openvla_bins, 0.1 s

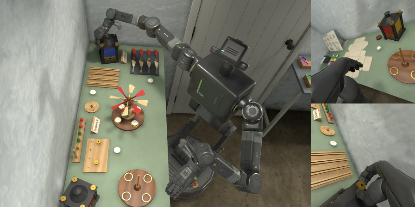R -364 -402 1887, -10 58 81, -77 47 -43, 16, tips 16 32 124, 23 64 125, 6 62 124, -10 40 63, -21 39 56. L 97 364 1272, -10 57 81, 74 -51 45, 96, tips 15 12 123, 21 -106 124, 4 -106 125, -13 -107 122, -28 -104 102. Base. Camera 1521, 10 -57 -81

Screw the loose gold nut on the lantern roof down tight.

128 129 128 127 140 143 2 128 128 128 128 128 128 128 128 128 128 128 127 128 128 128 128 128 128 128 128 128 255 128 128 128 128 128 128 128 128 128 128 128 128 128 128 128 128 128 128
